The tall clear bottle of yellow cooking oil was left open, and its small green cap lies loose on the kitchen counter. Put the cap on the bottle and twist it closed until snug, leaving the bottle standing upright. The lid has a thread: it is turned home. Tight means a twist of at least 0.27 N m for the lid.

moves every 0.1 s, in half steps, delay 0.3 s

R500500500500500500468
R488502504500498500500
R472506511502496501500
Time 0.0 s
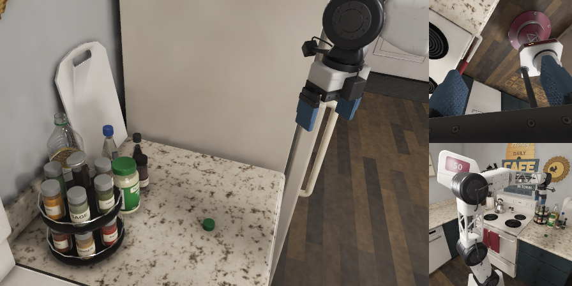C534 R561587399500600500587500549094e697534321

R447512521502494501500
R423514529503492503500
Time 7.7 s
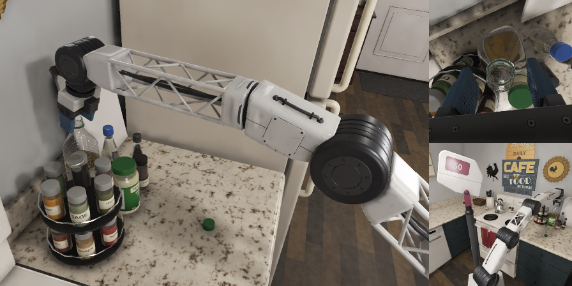C534 R421638459477597512545500589062e572596383

R554472481499486497500
R577474475498480495500
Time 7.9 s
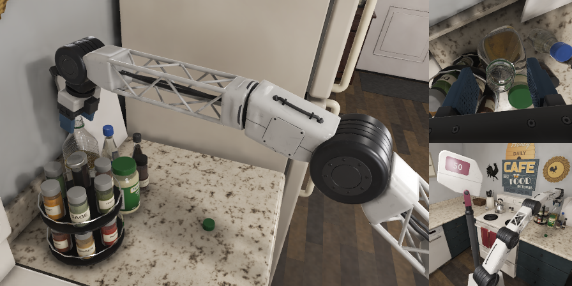C534 R422638458477597511544500590062e573595383

R595480473498476493500
R606492473498476493500
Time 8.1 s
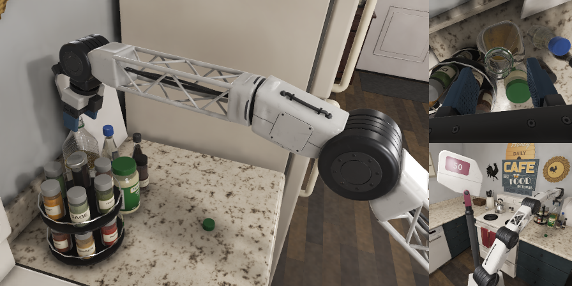C534 R425635457477597510540500592062e575592382

R610504474498476493500
R610512474498476493500
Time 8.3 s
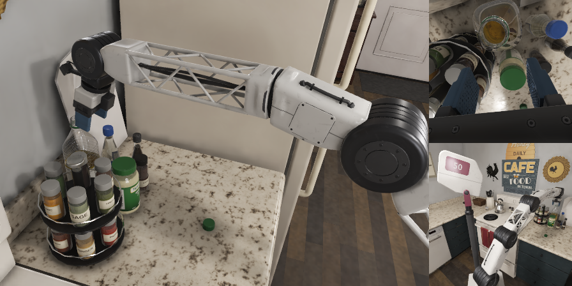C534 R437632453479597507530500595062e587580378

R607522475497474490500
R606526477499474491500
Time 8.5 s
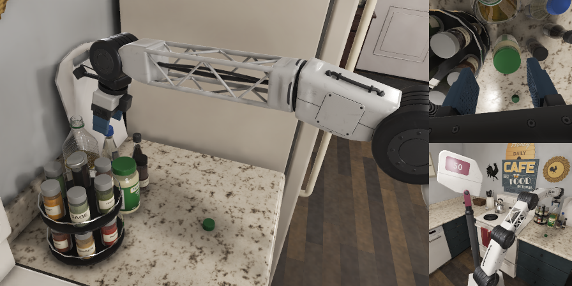C534 R449633450480598505522499598062e597572374

R604536478499474491500
R604542478498476493500
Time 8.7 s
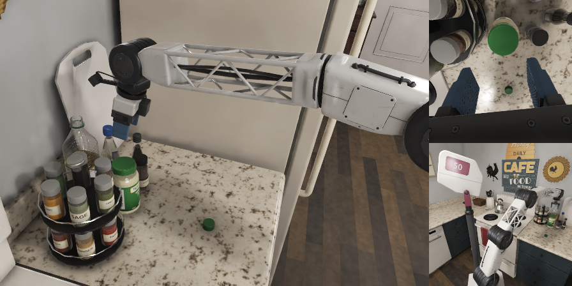C534 R461635447482598502512500599062e605566371

R599550481498476493500
R594554481501474492500
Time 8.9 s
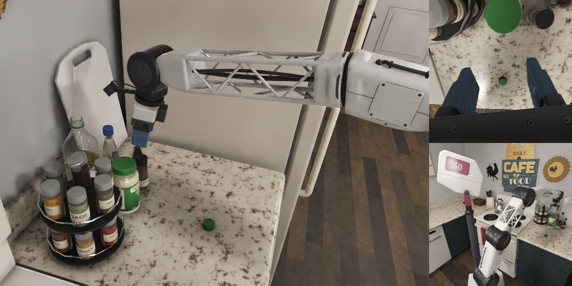C534 R472639445485599501502500600062e613561368

R590564482501474492500
R585570484501476492500
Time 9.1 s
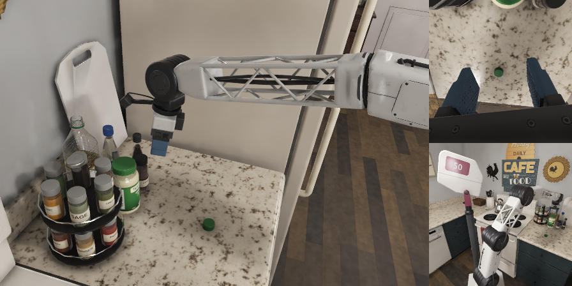C534 R483644442487599499493500600062e620557365

R578576486501476492500
R571584486503474492500
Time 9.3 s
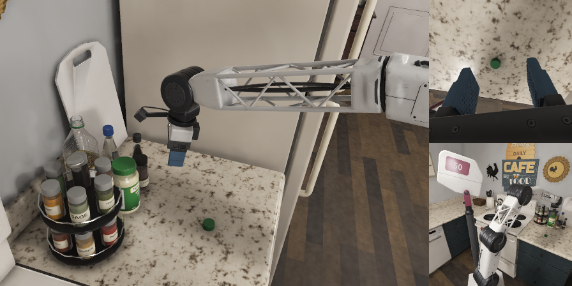C534 R491649441489599499485500599062e623556364

R562592489503474492500
R553594490503476492500
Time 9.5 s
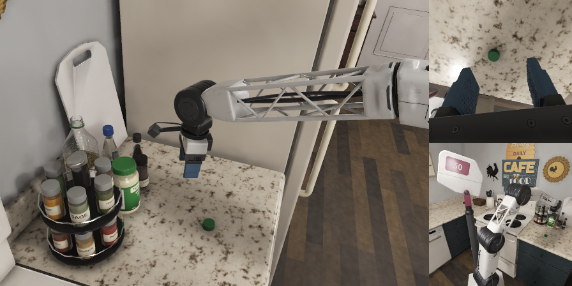C534 R502659439493600498474500597062e630554362

R539592493502478494500
R525584494502480494500
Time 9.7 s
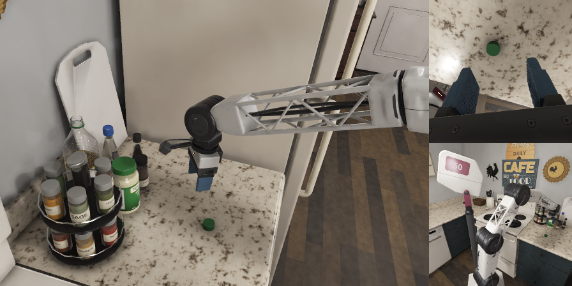C534 R507666437495600499467500594062e631554362

R516564497501484496500
R509542499501490498500
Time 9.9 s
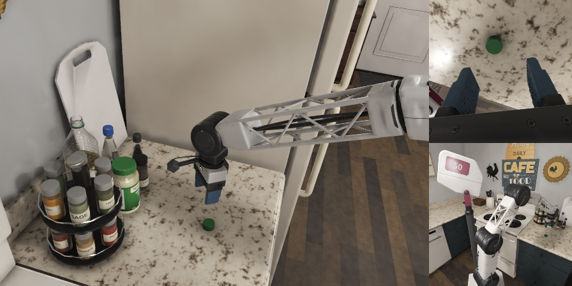C534 R513679436498600499457500590062e631556362

R502520501501496498500
R500508500
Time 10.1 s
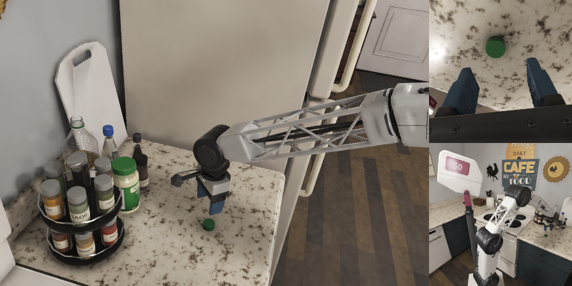C534 R515687436499600500451500587062e629557363

hold
hold
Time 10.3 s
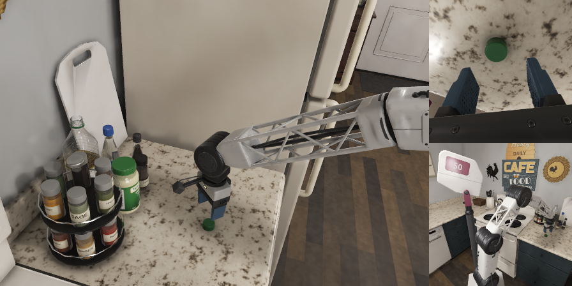C534 R515689436500600500449500586062e628558364

R500508496
R501518492e493496502
R501536492
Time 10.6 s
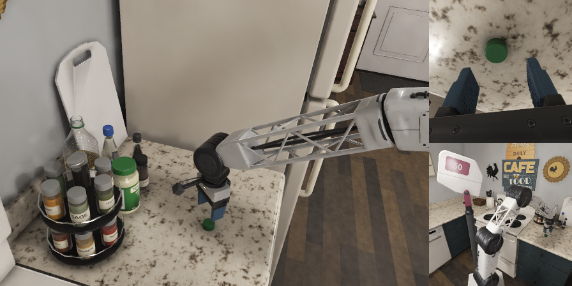C534 R515689436500600500449500586062e628558364

R500548494
R500550496
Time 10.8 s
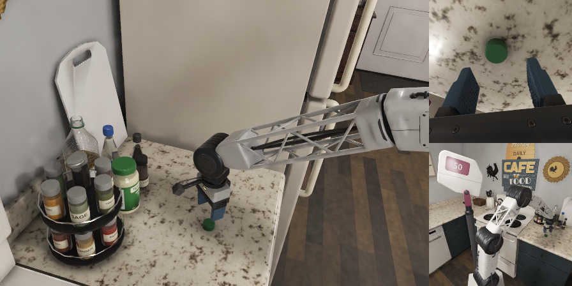C534 R515691435500600500449500586062e627558364

R501542498
R500530500
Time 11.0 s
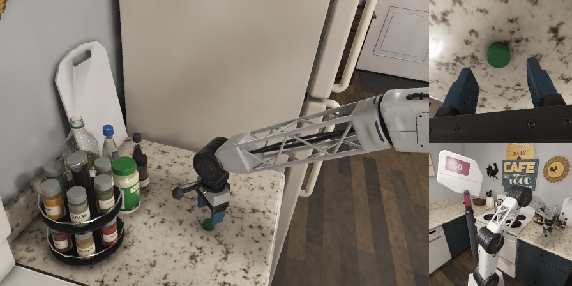C534 R515695435500600500449500586062e625559365

R500520500
hold
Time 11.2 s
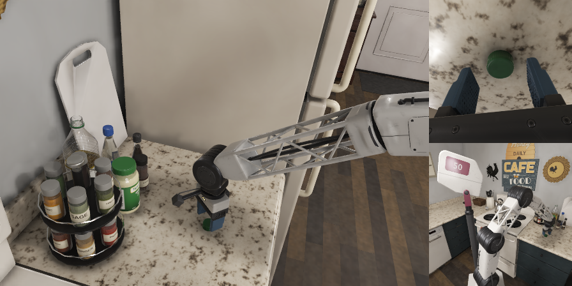C534 R515700434500600500449500586062e623561366

hold
R500498500500500500460
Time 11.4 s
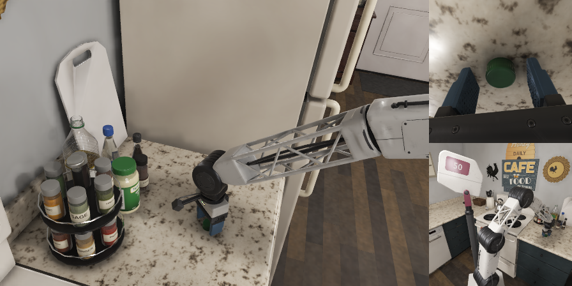C534 R515703434500600500449500586062e623561367

R500500500500500500460
R500500500500500500460
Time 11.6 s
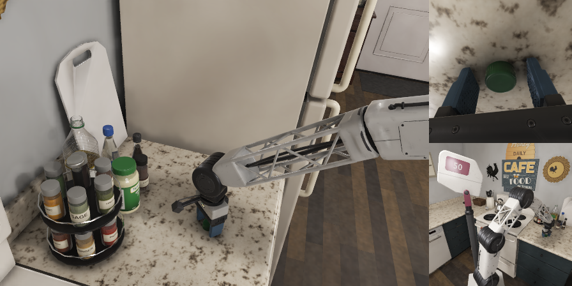C534 R515704434500600500449500586062e622561367

hold
R500500500500500500460
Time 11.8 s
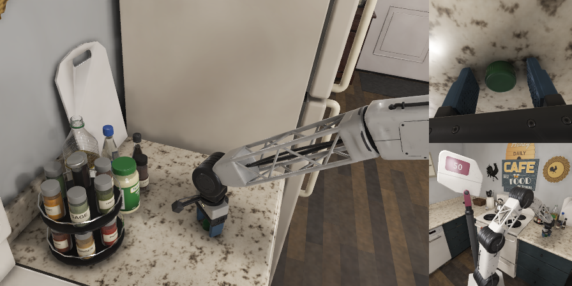C534 R515704434500600500449500586062e622561367

R500500500500500500460
R500500500500500500490
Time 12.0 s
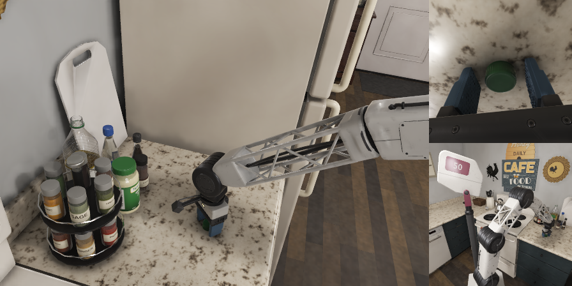C534 R515704434500600500449500586044e622561367

R500500500500500500490
R500500500500500500490
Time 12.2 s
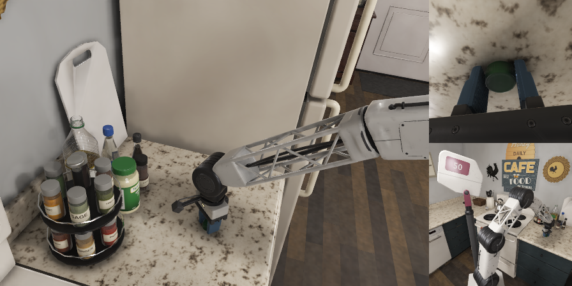C534 R515704434500600500449500586035e622561367

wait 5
R498482499500496500500
R497460501500492500500
R497432501500488500500
R495412502500482500500
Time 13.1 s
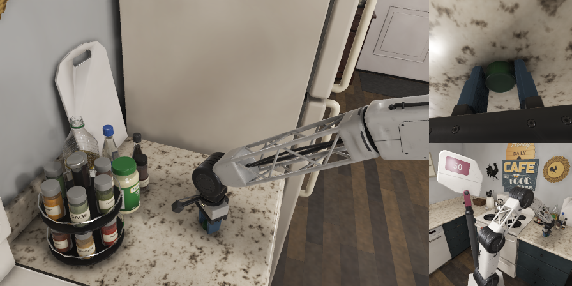C534 R515704434500600500449500586035e622561367

R489396502500480500500
R484392503500480500500
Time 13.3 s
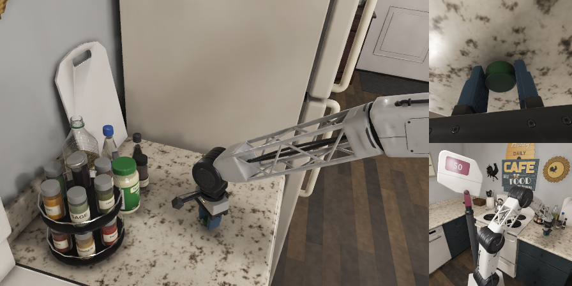C534 R515698434500600500446500584035e624560366

R476390506500478500500
R469394508500478500500
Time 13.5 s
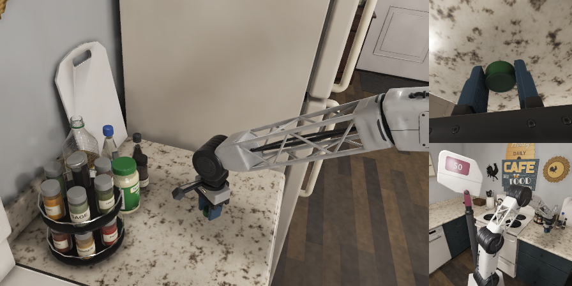C534 R514688435500600500440500580035e627557364

R462398510500478500500
R455400511500478500500
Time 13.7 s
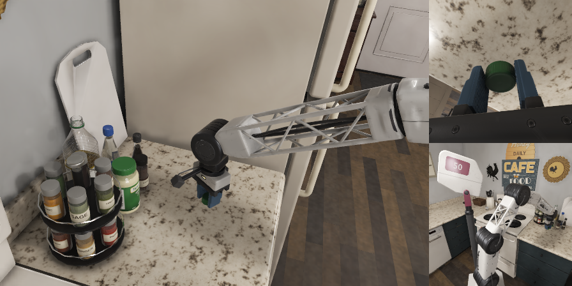C534 R512675435500600500434500575035e630555362

R446406514500478500500
R437412515500480500500
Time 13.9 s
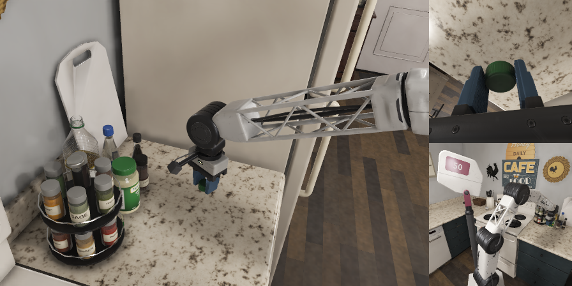C534 R508661436500600500426500567035e631552360

R427420518500480500500
R420426522500478500500
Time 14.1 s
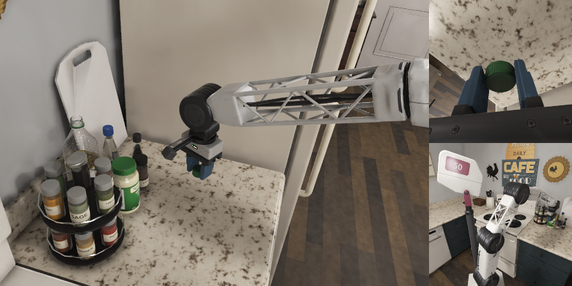C534 R502650438500600500421500561035e630552361

R413438521500478500500
R406448523500478500500
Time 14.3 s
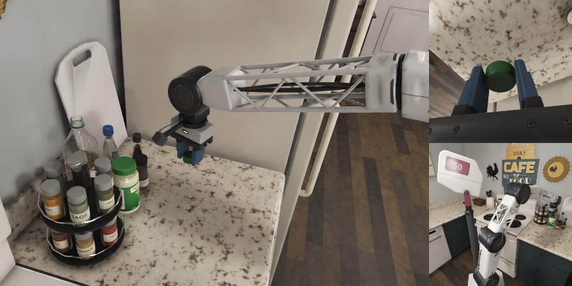C534 R494641440500600500416500555035e625554362

R399458525500478500500
R397468526500480500500
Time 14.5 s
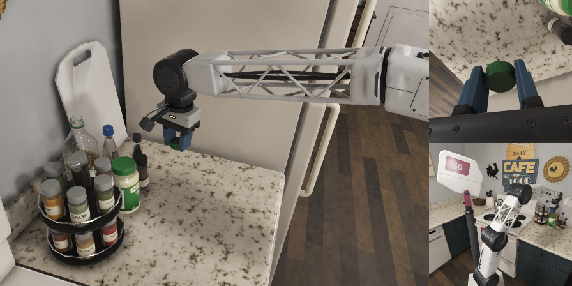C534 R487636442500600500413500549035e622555364

R399478525499480502500
R401488525499480502500
